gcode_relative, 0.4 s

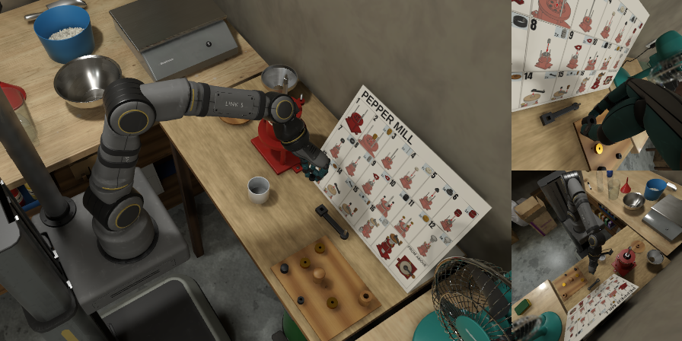R 493 -156 169, -5 0 -100, 48 -87 -2, 4, tips 13 27 104, 14 50 105, 6 38 52. Base. Camera -2 -683 1183, 31 49 -81, 84 -54 0

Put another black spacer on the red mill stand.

G91 G1 X19.0 Y86.3 Z38.3 A0.1 B-1.1 C9.0 S0.0
